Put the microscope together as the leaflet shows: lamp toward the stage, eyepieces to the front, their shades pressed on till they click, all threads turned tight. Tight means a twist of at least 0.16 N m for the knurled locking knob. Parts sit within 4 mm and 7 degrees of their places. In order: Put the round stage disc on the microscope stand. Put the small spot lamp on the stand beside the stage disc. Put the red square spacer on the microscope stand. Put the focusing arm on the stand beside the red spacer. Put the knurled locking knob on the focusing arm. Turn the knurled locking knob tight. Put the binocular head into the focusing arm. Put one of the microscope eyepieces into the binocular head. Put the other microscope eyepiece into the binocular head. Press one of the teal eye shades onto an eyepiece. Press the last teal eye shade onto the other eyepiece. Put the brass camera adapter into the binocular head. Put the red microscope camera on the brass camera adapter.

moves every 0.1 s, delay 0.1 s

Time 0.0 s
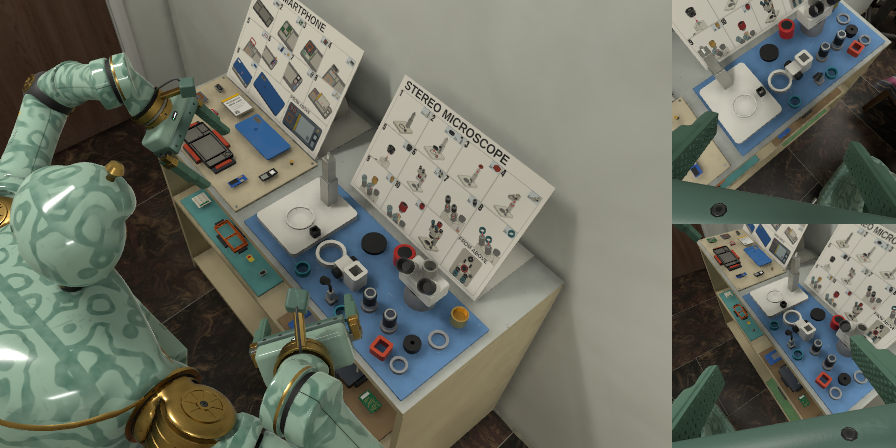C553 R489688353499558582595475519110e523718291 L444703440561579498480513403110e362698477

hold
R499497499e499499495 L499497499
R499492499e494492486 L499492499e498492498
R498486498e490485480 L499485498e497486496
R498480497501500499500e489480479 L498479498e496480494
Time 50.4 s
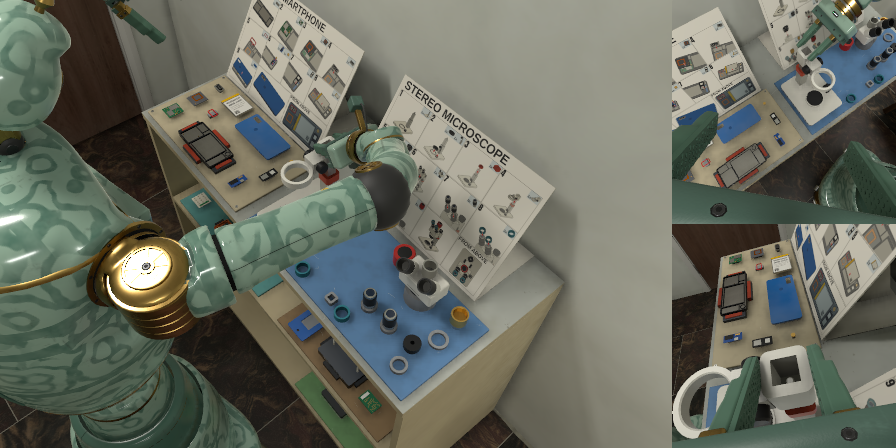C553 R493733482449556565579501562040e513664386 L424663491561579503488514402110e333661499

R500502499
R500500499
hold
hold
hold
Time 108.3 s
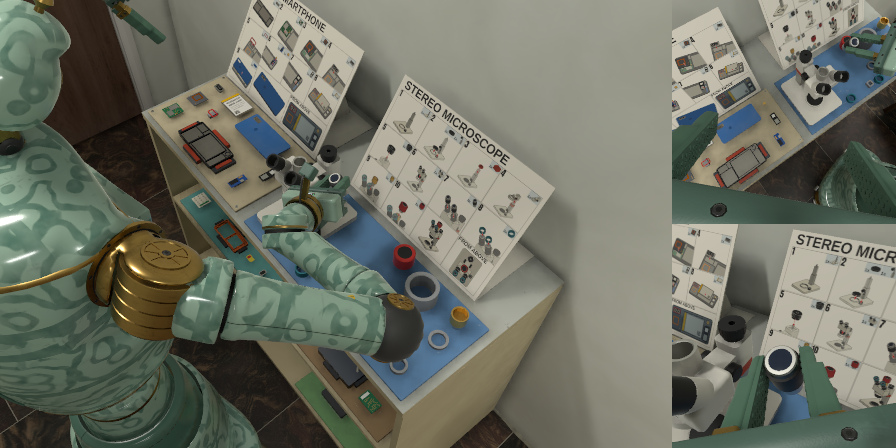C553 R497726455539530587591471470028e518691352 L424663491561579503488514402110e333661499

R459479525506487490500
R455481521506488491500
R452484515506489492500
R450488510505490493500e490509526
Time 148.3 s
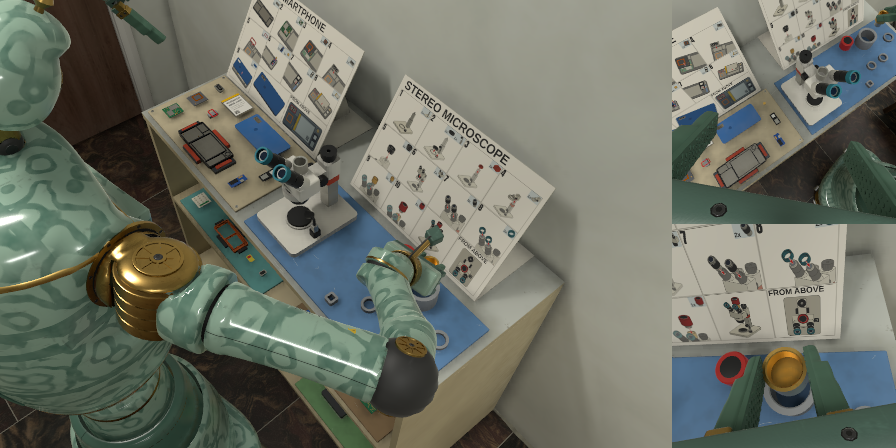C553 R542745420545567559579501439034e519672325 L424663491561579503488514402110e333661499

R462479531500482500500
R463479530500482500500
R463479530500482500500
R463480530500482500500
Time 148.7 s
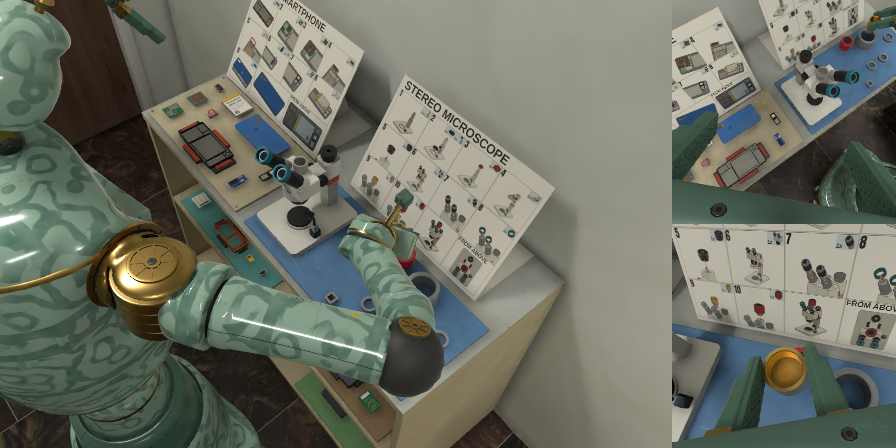C553 R526736433529567569592500461034e520669331 L424663491561579503488514402110e333661499

R462480530501482500500
R461480530501483500500
R460480531500483500500
R460480531500483500500
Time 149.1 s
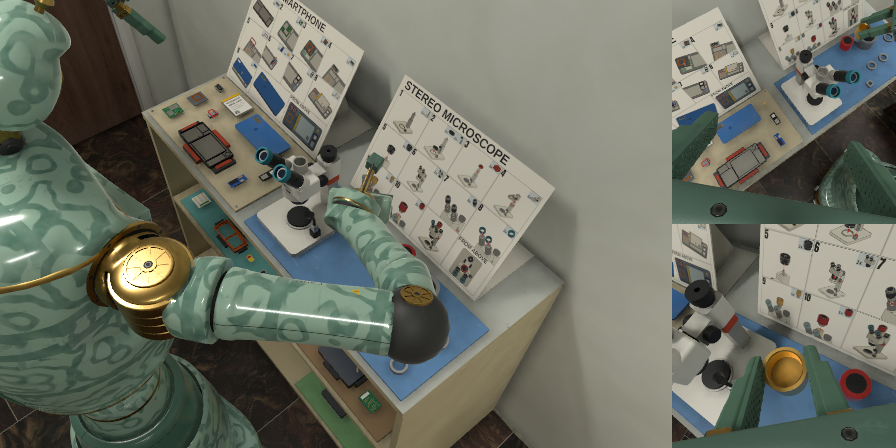C553 R509728446510566574599500486034e522664342 L424663491561579503488514402110e333661499

R460481531500484500500
R460482531501486500500
R460483531501488500500
R463486529500492500500
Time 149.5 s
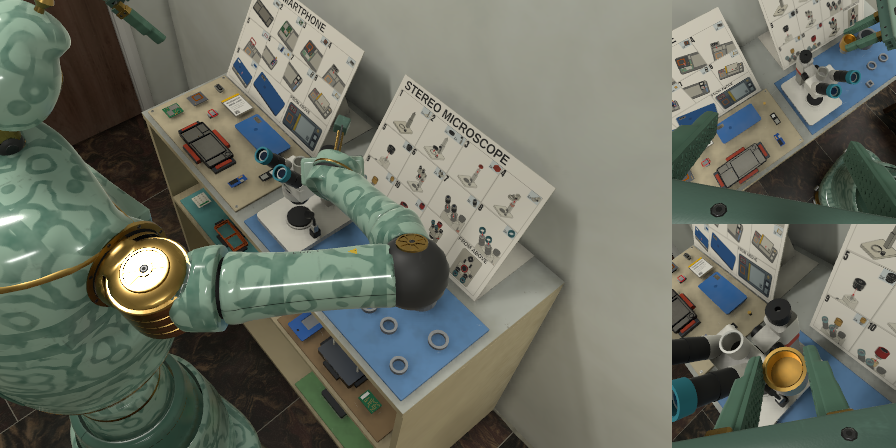C553 R492720459494566575600499509034e522658358 L424663491561579503488514402110e333661499

R468492526
R477500518
R486507510
R494506504
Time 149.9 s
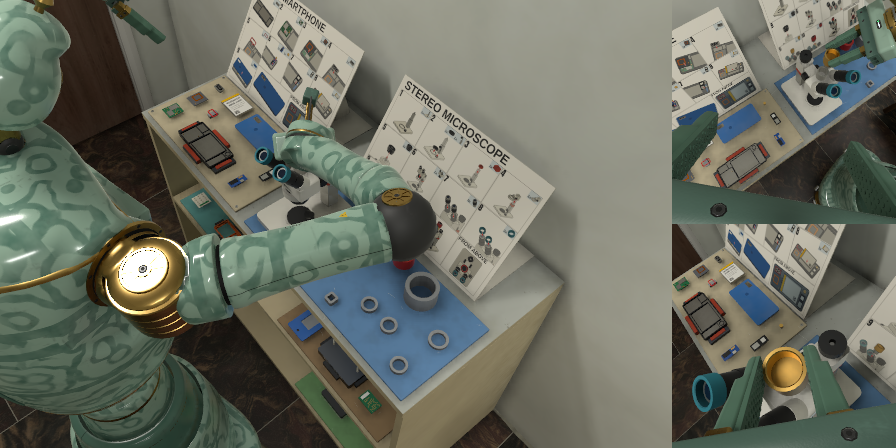C553 R480719469490567574599499514034e519659370 L424663491561579503488514402110e333661499

hold
hold
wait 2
R501500499
hold
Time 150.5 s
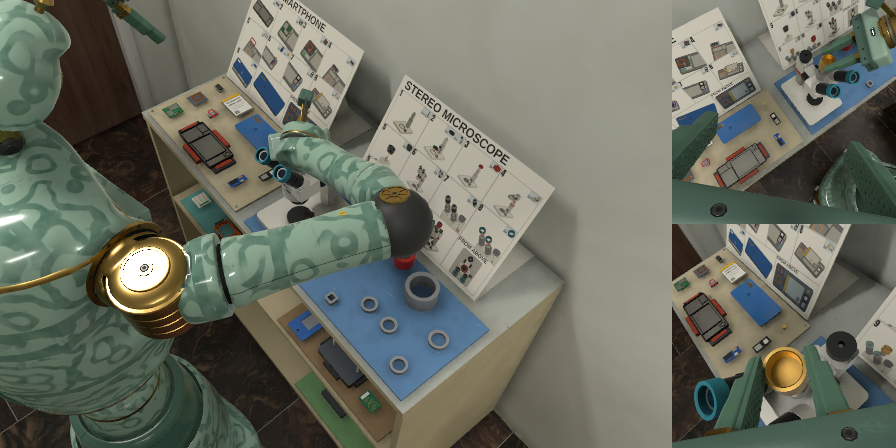C553 R479720470490567574599499514034e519659371 L424663491561579503488514402110e333661499

hold
hold
R500500500
R500502500501499501500
R500504500
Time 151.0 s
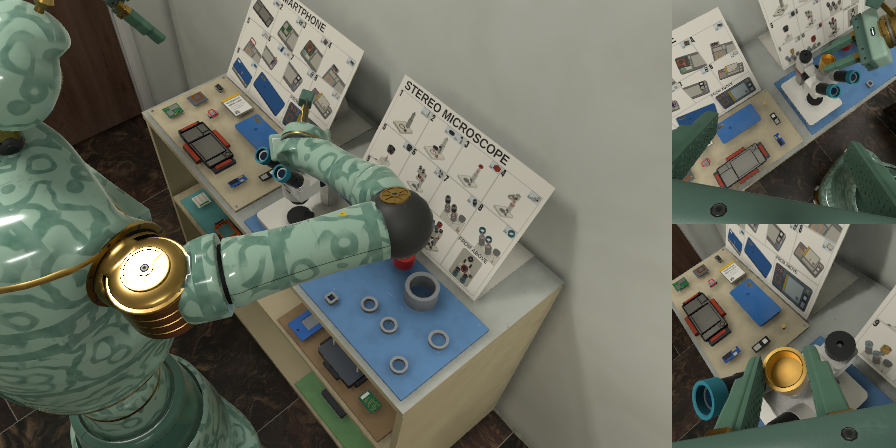C553 R479721470489566574599500514034e519660370 L424663491561579503488514402110e333661499

R500505500500500500500
R499505500
R499505500
R500505499
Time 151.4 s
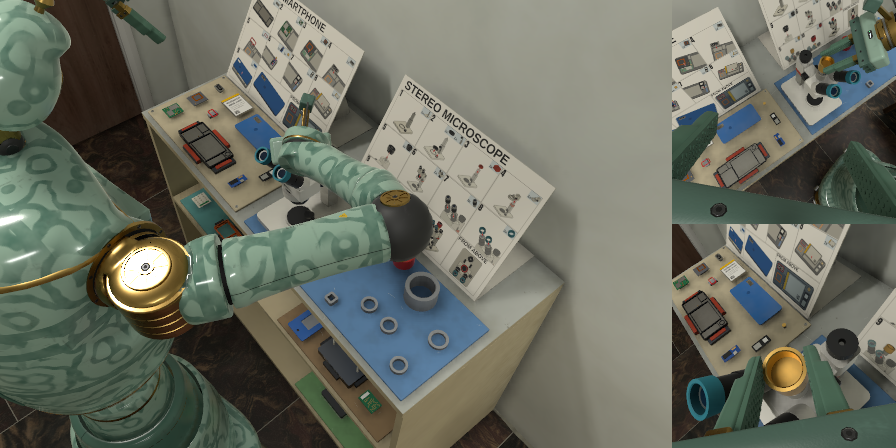C553 R479723470489566574599500514034e519662371 L424663491561579503488514402110e333661499

R500505499
R500505499
R500505499
R500505500
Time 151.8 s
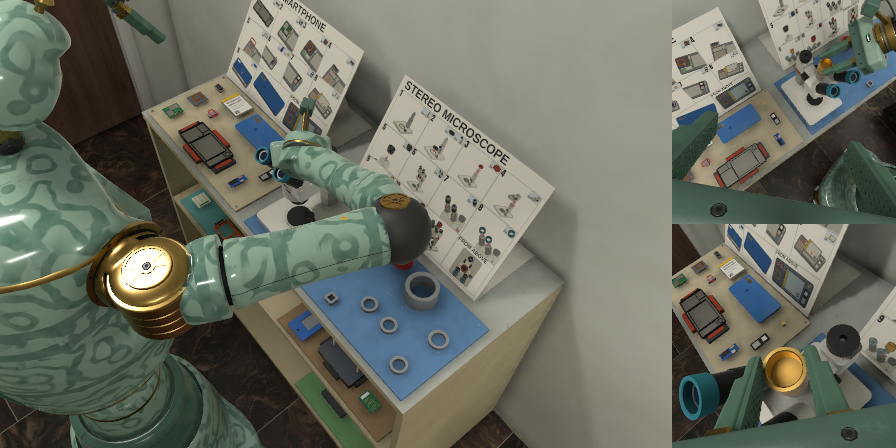C553 R479725470489566574599500514034e519664371 L424663491561579503488514402110e333661499

R500505500
R500505499
R500505499
R500504499
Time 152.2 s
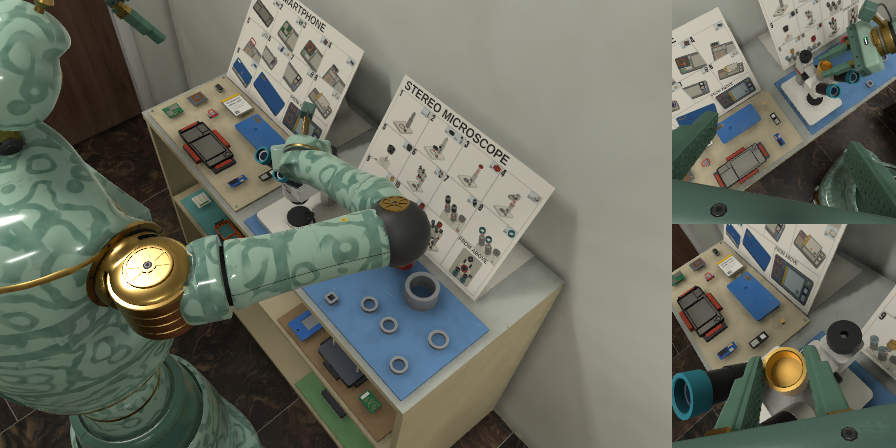C553 R479728470489566574599500514034e519665371 L424663491561579503488514402110e333661499

hold
hold
R500500500500500500500
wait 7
R500499500500500500511
hold
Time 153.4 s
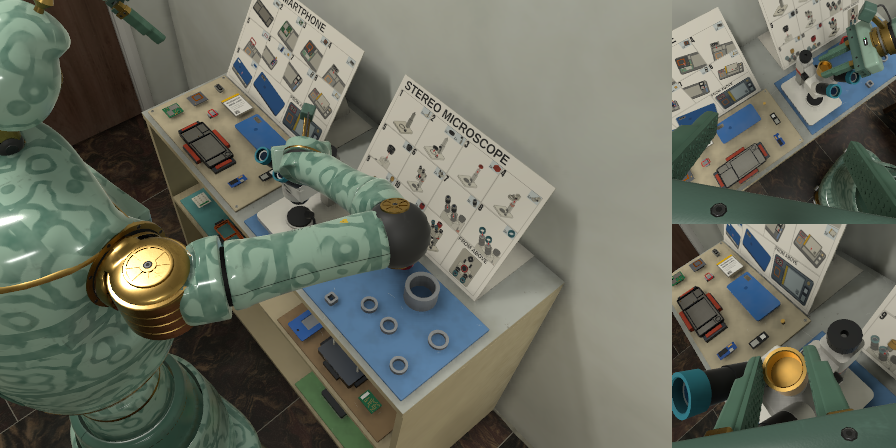C553 R479728470489566575599500514034e519666371 L424663491561579503488514402110e333661499

hold
hold
hold
R500494496
R501485491
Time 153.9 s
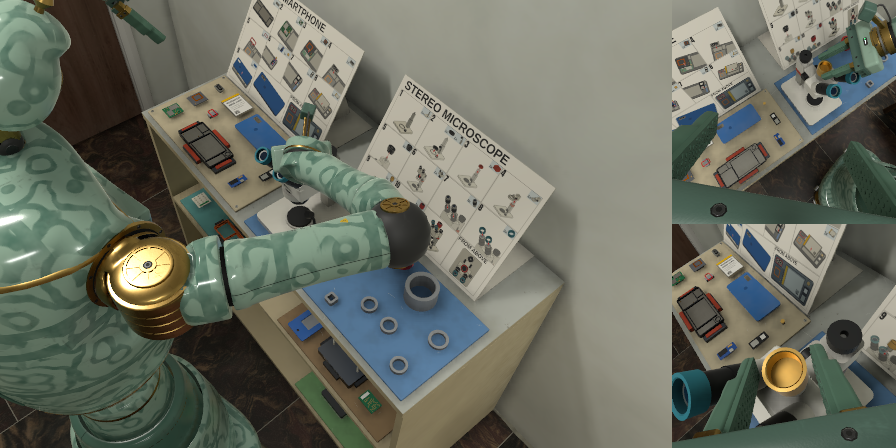C553 R479727470489566574599500514045e519665370 L424663491561579503488514402110e333661499

R509482485500503500500
R520486478501508500500
R527495476501513500500
R530505478501516500503
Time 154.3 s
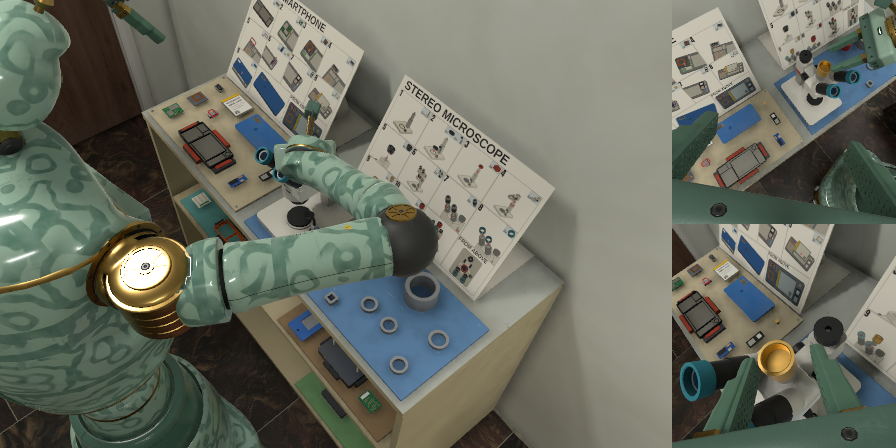C553 R485721463495565576600500506045e522663360 L424663491561579503488514402110e333661499

R529512482501517500500
R526515484502517500500
R524515485502518500500
R523515485502518500503
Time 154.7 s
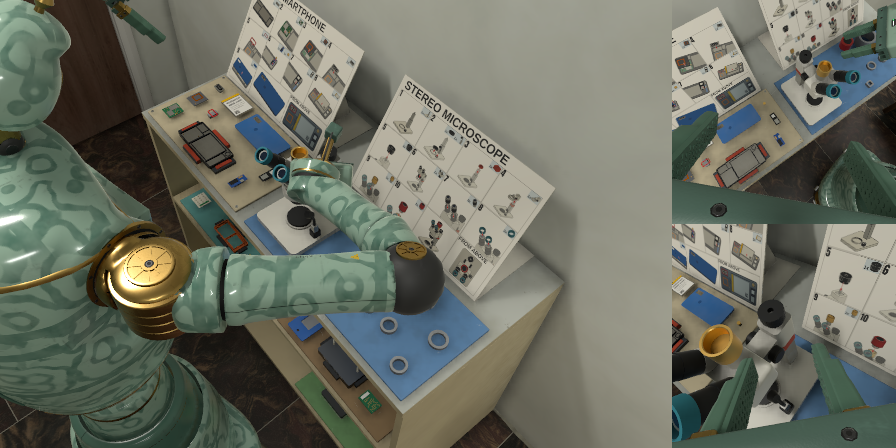C553 R497727455514564576598501481048e522670352 L424663491561579503488513402110e333661499

R522515487502517499500
R522516487502518499500
R521517487501518499500
R520517487501518499504
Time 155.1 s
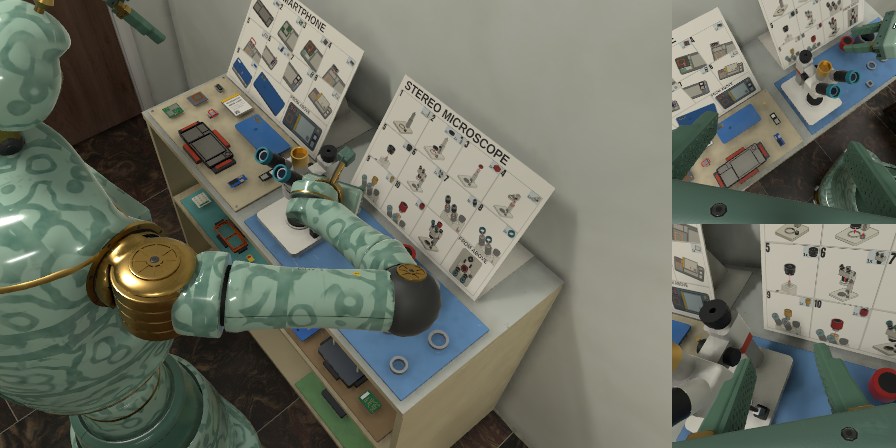C553 R507733449534562571590501456051e521677350 L424663491561579503488514402110e333661499

R520518487501517499500
R520518487502517499500
R520520487501518499500
R520521487501518498503
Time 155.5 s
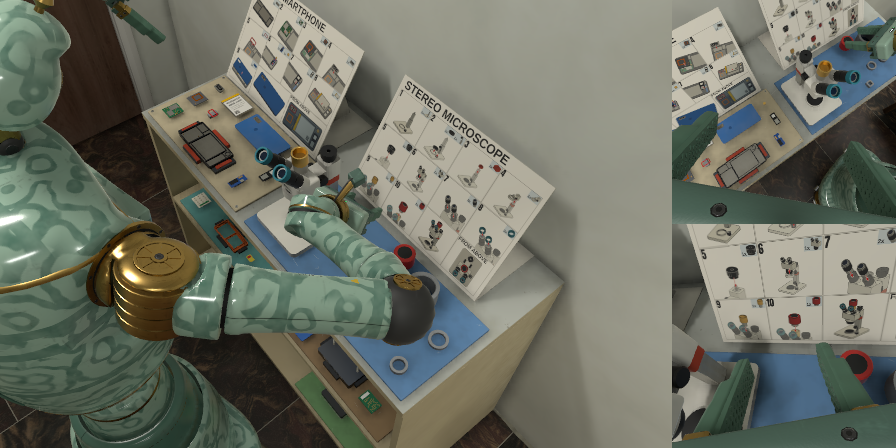C553 R516741444551560561576502435055e520684351 L424663491561579503488514402110e333661499

R521523487501518498500
R521525486501517498500e494515509
R521529487501516499500
R521532489501513499500
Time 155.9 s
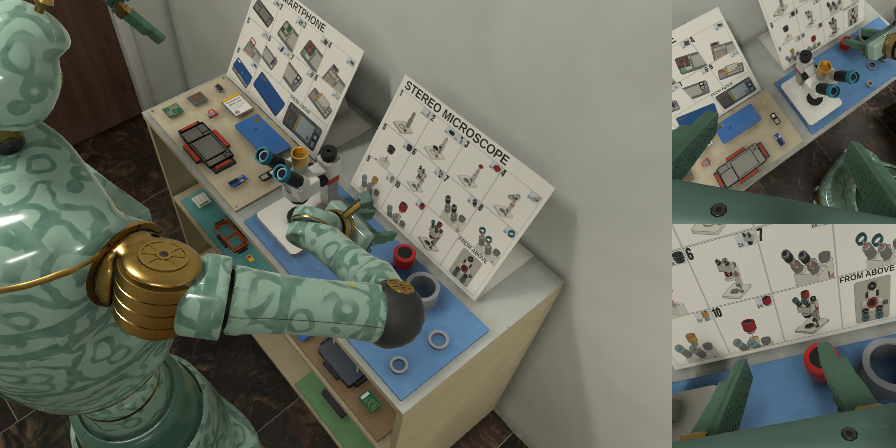C553 R525752438567558546556502417058e517691355 L424663491561579503488514402110e333661499

R518530492500509499500
R514525496
R508516499
hold
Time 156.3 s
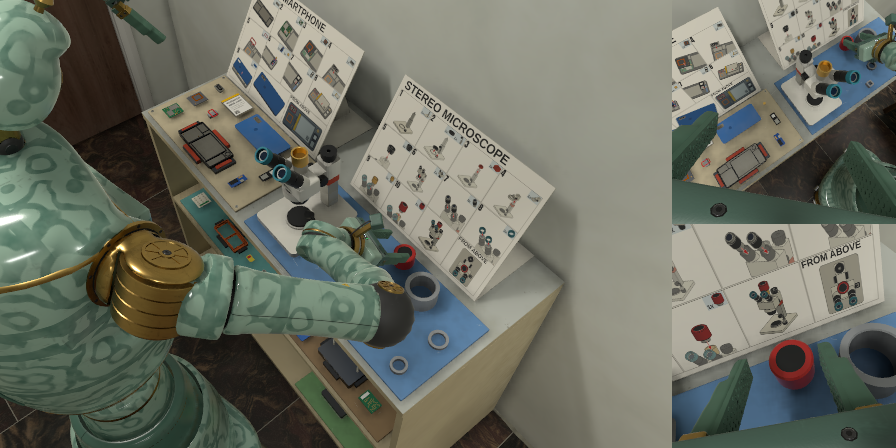C553 R533764436572558539546501411058e515696357 L424663491561579503488514402110e333661499

R500501500
hold
hold
R502505501
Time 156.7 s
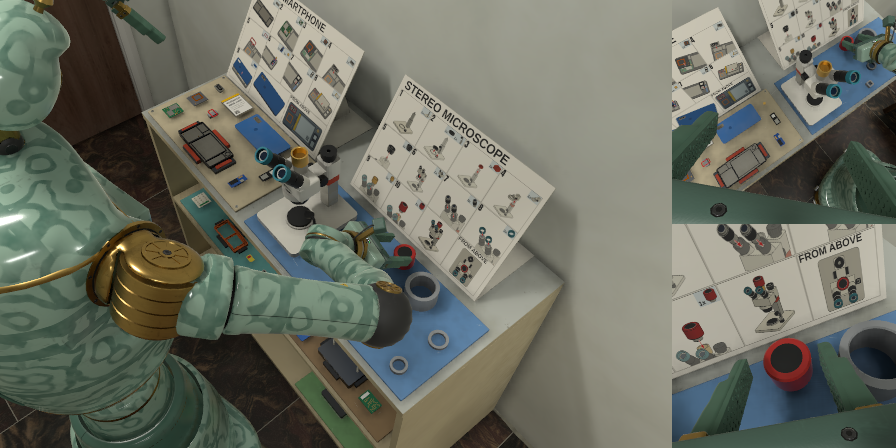C553 R533765436572558539547501412058e515696357 L424663491561579503488514402110e333661499

R507513503
R509519505
R509519505
R507516504
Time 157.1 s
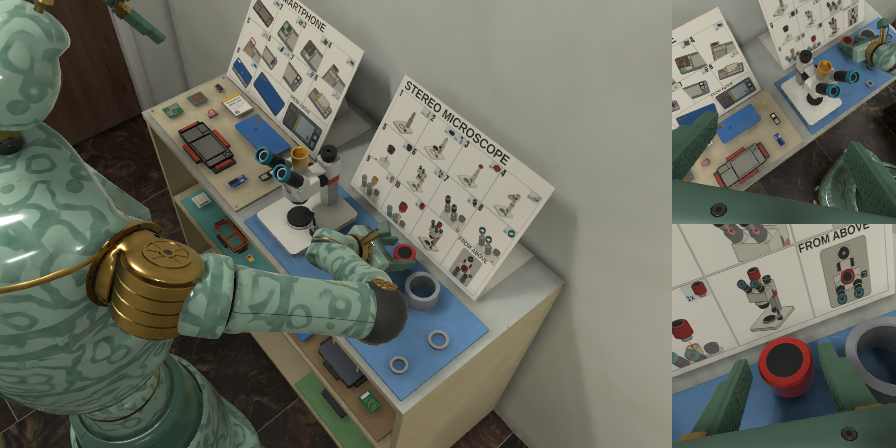C553 R536772438572558539546501411058e513699360 L424663491561579503488514402110e333661499

R506513502
R503508501
hold
hold
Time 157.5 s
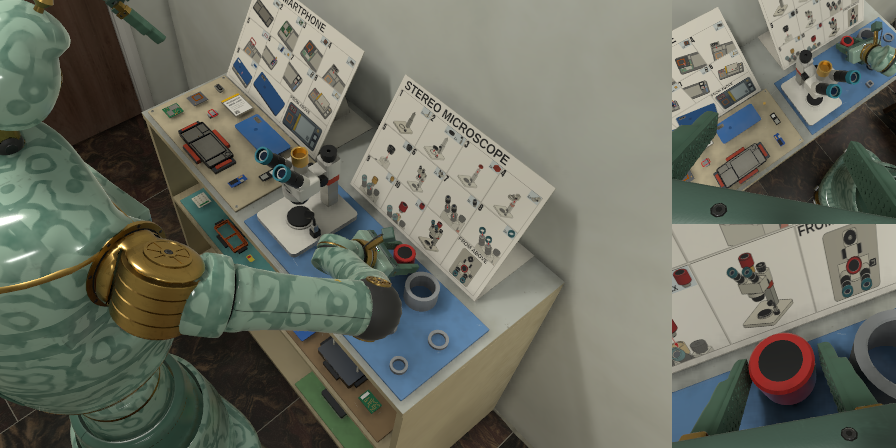C553 R538776439572558539547501412058e512700362 L424663491561579503488514402110e333661499

R500499500500501500460
R501499500500501500460
R500500500500500500460
R500500499500500500490
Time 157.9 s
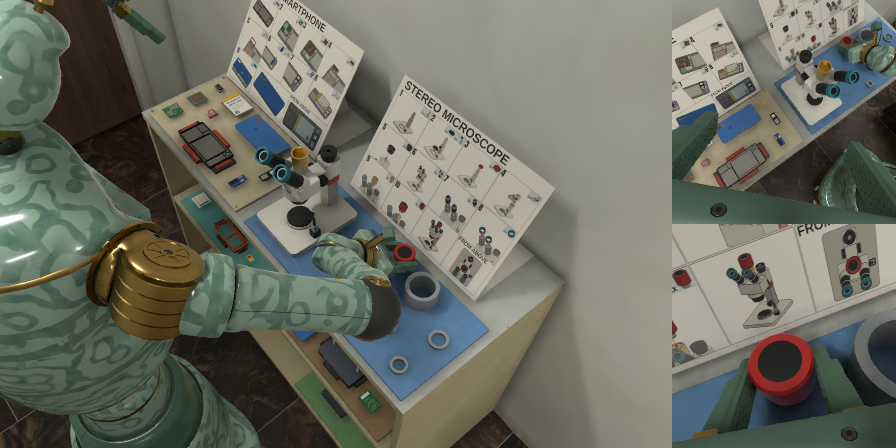C553 R538776439572558538546502411047e512700362 L424663491561579503488514402110e333661499

R500498499500500500490
R500493499500500500490
R500486500e506491498
R500482500
R500483500
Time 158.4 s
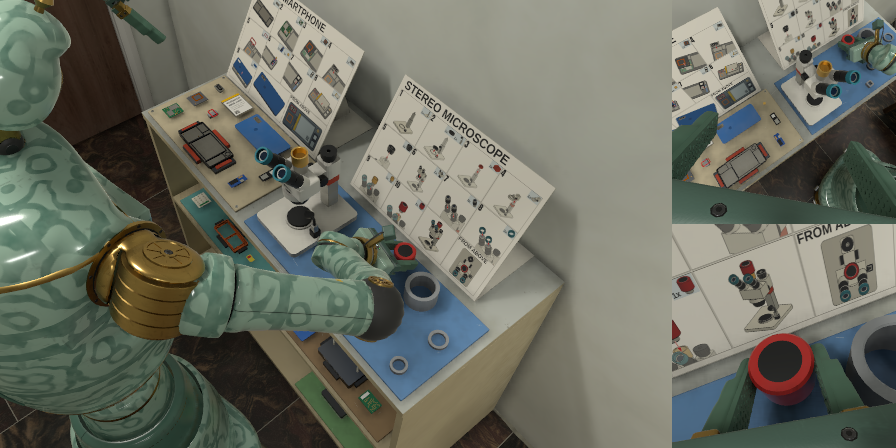C553 R538773439572558539546502411047e514698361 L424663491561579503488514402110e333662499

R500488500
hold
hold
hold
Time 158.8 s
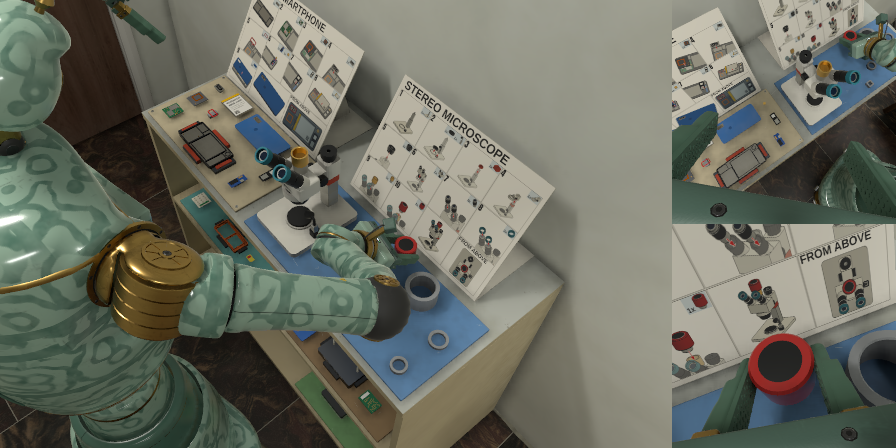C553 R538769439572558538546502411047e515696360 L424663491561579503488514402110e333662499

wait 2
R500498500
R498489501
R495479503500498500500
R488469506500494500500
